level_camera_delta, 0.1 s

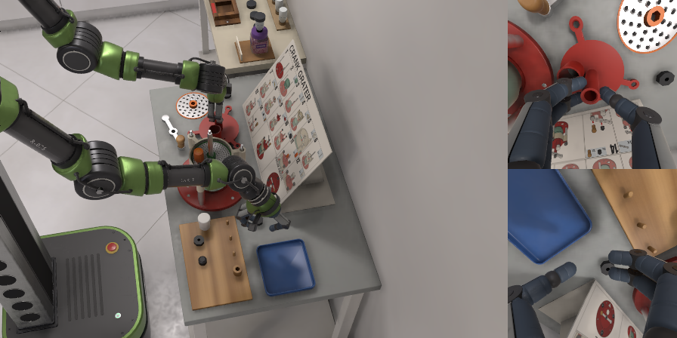R 46 1502 871, 0 100 0, -95 0 30, 37, tips 0 -28 130, 12 27 130, -12 27 130. L -85 1483 1256, 0 100 -1, 18 1 98, 17, tips 0 17 145, 12 -16 147, -12 -17 146. Base. Camera 1570, 1 82 58, 100 -2 0

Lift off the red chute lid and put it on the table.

R500500500500500500499t500500500i500500499m500500500 L499473499500500500505t500503500i500496500m500496500 B500500500
